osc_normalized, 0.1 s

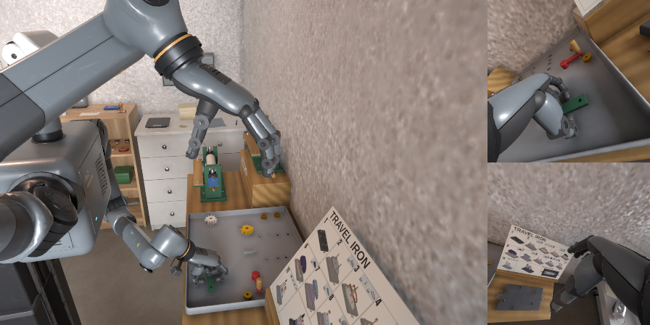R 412 -331 589, 0 0 -100, 91 -42 0, 96, tips 17 -13 122, 29 106 123, 6 107 125, -18 107 121. L 397 -20 5, 4 0 -100, -99 -13 -4, 16, tips 17 -24 107, 26 -69 109, 6 -44 75, -13 -40 66. Base. Camera 340 -730 775, 20 88 -44, 97 -22 1

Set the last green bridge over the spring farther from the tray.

[0.000, 0.000, 0.000, 0.000, 0.000, 0.000, -1.00, 0.000, 0.000, 0.000, 0.000, 0.000, 0.000, 0.000, 0.000, 0.000, 0.000, 0.000, 0.000, 0.000, 0.000, 0.000, 0.000, 0.000, 0.000, 0.82, 0.000, 0.000, 0.000, 0.000, 0.006, 0.000, 0.000, 0.000, 0.000, 0.000, 0.000, 0.000, 0.000, 0.000, 0.000]
